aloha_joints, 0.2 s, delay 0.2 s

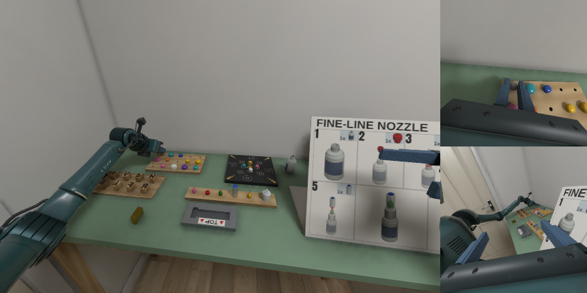R joints 31 37 17 111 -57 90 -25, 388 -229 1062, 12 99 -7, 99 -12 -12, 110. L joints 52 41 -25 70 -131 60 -1, 698 404 862, 78 -7 -63, -9 -100 0, 17. Torso joints 255. Base. Camera 119 18 1212, 87 18 -46, 20 -98 0
[0.911, 0.712, -0.429, 1.217, -2.287, 1.042, -0.022, 0.15, 0.535, 0.651, 0.301, 1.939, -0.999, 1.569, -0.444, 1.00, 0.255, 0.000, 0.000, 0.000]

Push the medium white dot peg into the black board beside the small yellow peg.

[1.003, 0.653, -0.475, 1.249, -2.295, 1.125, 0.004, 0.00, 0.535, 0.651, 0.301, 1.939, -0.999, 1.569, -0.444, 1.00, 0.255, 0.000, 0.000, 0.000]
